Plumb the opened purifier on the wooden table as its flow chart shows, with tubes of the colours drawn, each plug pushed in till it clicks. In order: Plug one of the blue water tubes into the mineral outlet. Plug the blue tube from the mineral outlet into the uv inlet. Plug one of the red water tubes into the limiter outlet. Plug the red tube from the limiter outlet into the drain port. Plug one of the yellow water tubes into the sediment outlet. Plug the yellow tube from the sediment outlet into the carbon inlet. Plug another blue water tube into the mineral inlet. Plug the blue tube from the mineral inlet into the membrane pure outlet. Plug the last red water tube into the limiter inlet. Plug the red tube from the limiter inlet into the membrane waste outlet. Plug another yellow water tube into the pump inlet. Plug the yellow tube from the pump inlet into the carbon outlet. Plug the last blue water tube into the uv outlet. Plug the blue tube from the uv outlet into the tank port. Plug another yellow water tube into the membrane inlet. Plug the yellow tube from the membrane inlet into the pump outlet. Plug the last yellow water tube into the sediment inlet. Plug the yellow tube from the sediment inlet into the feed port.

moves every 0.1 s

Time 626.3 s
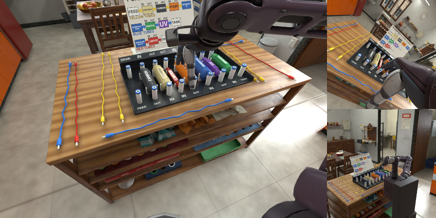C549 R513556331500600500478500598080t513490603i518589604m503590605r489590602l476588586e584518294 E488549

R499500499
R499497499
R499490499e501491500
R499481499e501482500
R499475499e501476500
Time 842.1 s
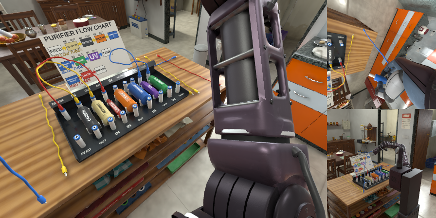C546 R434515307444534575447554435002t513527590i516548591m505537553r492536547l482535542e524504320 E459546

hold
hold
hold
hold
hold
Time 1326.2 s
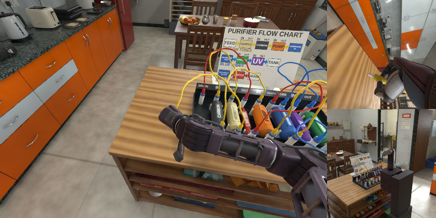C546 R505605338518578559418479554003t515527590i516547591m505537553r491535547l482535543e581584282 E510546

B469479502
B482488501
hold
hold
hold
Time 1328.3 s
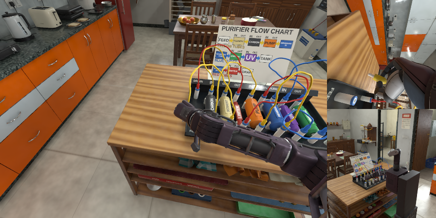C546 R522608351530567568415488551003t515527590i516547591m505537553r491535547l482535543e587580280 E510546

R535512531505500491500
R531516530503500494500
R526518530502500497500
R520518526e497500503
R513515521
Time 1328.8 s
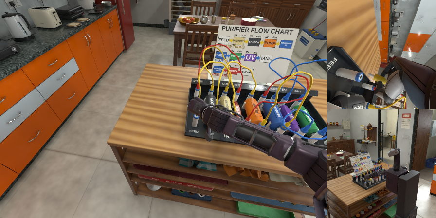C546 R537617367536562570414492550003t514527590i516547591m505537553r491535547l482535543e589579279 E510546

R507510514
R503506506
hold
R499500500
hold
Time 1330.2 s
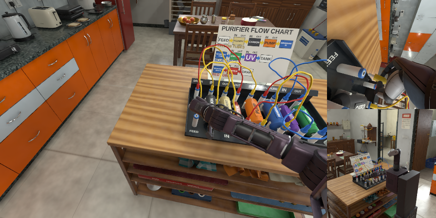C546 R538619369535562570414492550003t514527590i516547591m505537553r491535547l482535543e588580280 E510546

hold
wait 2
R499503500
R500507501
R499507501
R499505500
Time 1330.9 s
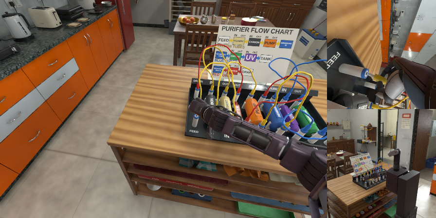C546 R539621370535562570414492550003t514527590i516547591m505537553r491535547l482535543e587581280 E510546

R499504500
R500502500
R500501501
R500501501
R499501501501500499500
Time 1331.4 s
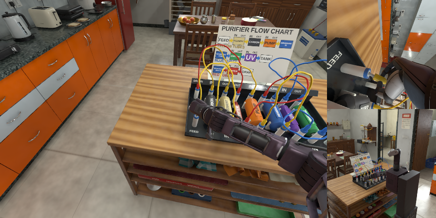C546 R539623371535562570414492550003t514527590i516547591m505537553r491535547l482535543e587582280 E510546

R499502499502500498500
R498501497505500497500
R497501495507500496500
R496501494508501496500
R496501494508501496500
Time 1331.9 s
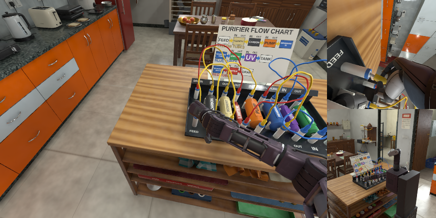C546 R538623370538553575414492550002t514527590i516548591m505537553r491535547l482535543e586587277 E510546

R496501495507501496500
R497501495506500496500
R498501497504500498500
R498501498502500499500
hold
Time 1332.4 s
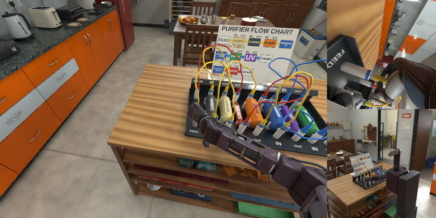C546 R538623368541545579414491550003t514527590i516548591m505537553r491535547l482535543e585591275 E510546

hold
hold
hold
hold
hold
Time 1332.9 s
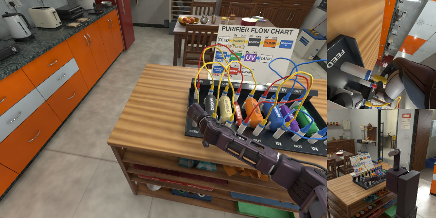C546 R538623368541545579414491550003t514527590i516548591m505537553r491535547l482535543e585591275 E510546

R499503499
R499505498
R500507498
R500507498
R501508499t504520488i504481487r500501499
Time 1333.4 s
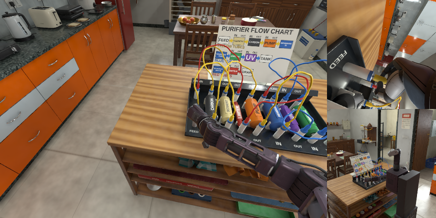C546 R538624368541544580414491550002t513527590i515548591m505537553r491535547l482535543e585592274 E510546

R501509499
R502510499
R502510499
R502510500
hold
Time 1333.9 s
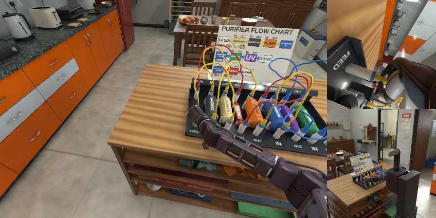C546 R538626368541544580414491549002t513528589i516548591m505537553r491536547l482535543e584594274 E510546

R501508499
hold
hold
R500504499
R499501499
R499499500
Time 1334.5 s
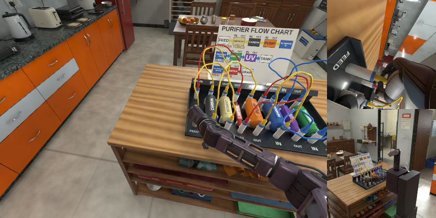C546 R538626368541544580414491550002t513528590i516548591m505537553r491536547l482535543e584593274 E510546

R499498500t503516492i503484491
Rt500506498i501494498
Rt499499500i500501500
Rt499497500i499503500
Rt499495500i499505499
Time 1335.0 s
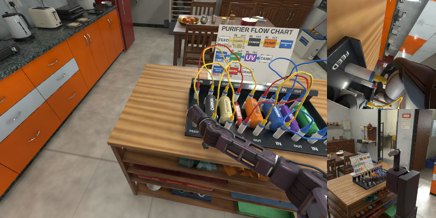C546 R538625368541545579414491550006t513525590i515550592m505537553r491536547l482535543e584593274 E510546

Rt499491500i498511499m500499504r500499503l500499503
Rt501493500m500499506
Rt501497500i499506500m500499507r500498506l501498505
Rt501501500m500500505r500499503l500500503
Rm500500503l500500503
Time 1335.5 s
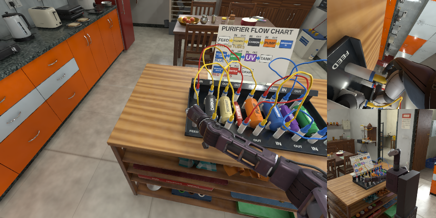C546 R538625368541545579414491550017t514519591i514560591m505536560r492534552l482534547e584593274 E510546

Ri500499500r500500502l500500501
R497498496m500501502l500500501
R495496492m500501502l500500501
R491493485r500500502
R487489480e506497497
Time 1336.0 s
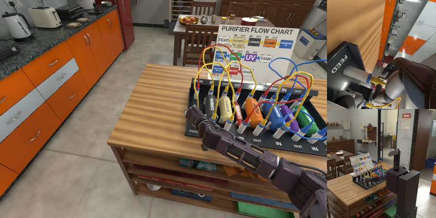C546 R535623364541545579414491550016t514519591i514559591m505537563r492534554l481534549e585593273 E510546

R485482476
R484475474
R484467473
R483459473
R483456473
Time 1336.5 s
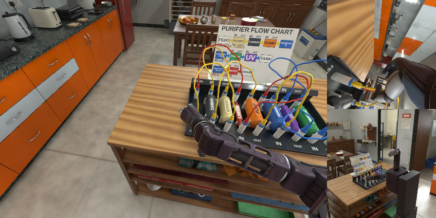C546 R527607350541545580414491550016t514519591i514559591m505537563r492534555l481534549e588589273 E510546

R484457474
R488467481e499487510
R491478488
R495490494
hold
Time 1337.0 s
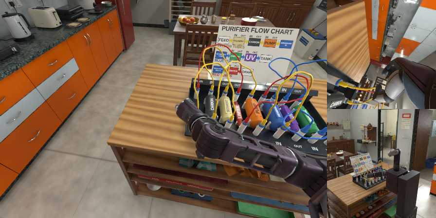C546 R523595343541545579414491550016t514519591i514559591m505537563r492534555l481534549e588584277 E510546

R499499500
hold
R498500499t499494500i499506500
R498500494t499493500i499507500
R497500488t500495500
R495499479t500490505i499513508
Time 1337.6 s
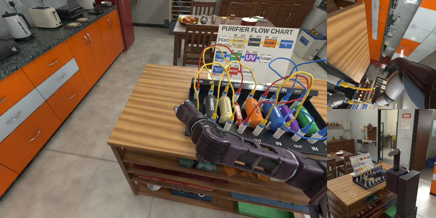C546 R523595340541545579414491550025t513513591i513566591m505537563r492534555l481534549e588585276 E510546

R494499473t500493505i499509508
R494500475t500490508i500511510e497513494
R496501483t500487509i501513507e494518492
R497500492t502484508e495514494
Rt501487504
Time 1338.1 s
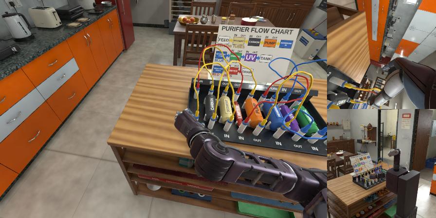C546 R521594331541545579414491550056t514494604i513587605m505537563r492534555l481534549e587591273 E510546

Rt499493500i500503499
hold
R499500499
hold
hold
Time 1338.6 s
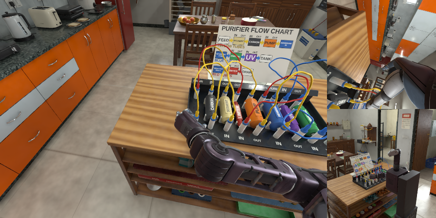C546 R521595331541545579414491550060t513490603i513587605m505537563r492534555l481534549e587591273 E510546

hold
hold
hold
hold
